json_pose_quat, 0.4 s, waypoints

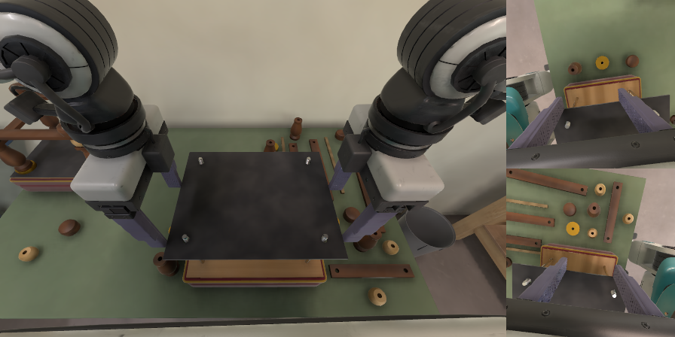R 307 -161 216, 0 -2 -100, -100 2 0, 85. L 314 142 217, -1 2 -100, 100 -2 -1, 100. Base. Camera 145 -2 540, 62 -2 -79, -3 -100 0
{"right": {"position": [0.307, -0.161, 0.216], "rotation": [0.006, 0.699, -0.715, 0.007], "gripper": 0.085}, "left": {"position": [0.314, 0.142, 0.217], "rotation": [0.011, -0.715, -0.699, -0.006], "gripper": 0.100}, "base": [0.000, 0.000, 0.000]}

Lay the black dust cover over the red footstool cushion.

{"right": {"position": [0.309, -0.157, 0.214], "rotation": [0.000, 0.698, -0.716, 0.000]}, "left": {"position": [0.315, 0.137, 0.213], "rotation": [0.001, -0.716, -0.698, -0.001]}}
